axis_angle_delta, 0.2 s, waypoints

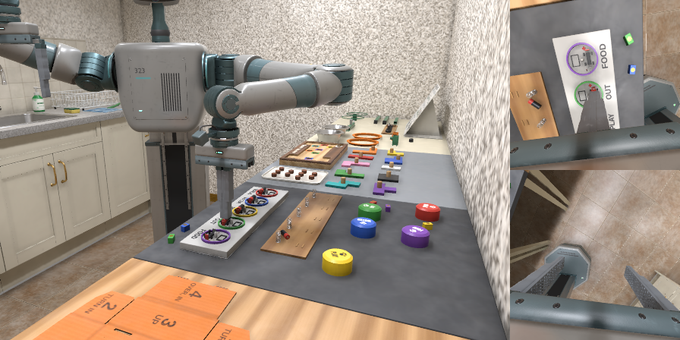R 440 -280 316, 0 0 -100, 0 -100 0, 128. L 581 251 46, 0 0 -100, -39 -92 0, 0. Base. Camera 1416 322 387, -96 0 -27, 0 100 0

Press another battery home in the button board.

right position: 0.1 0.0 0.0
left position: 0.0 0.1 -1.1; rotation: -0.18 0.98 -0.08 0.1
base: 0.0 0.0 0.0
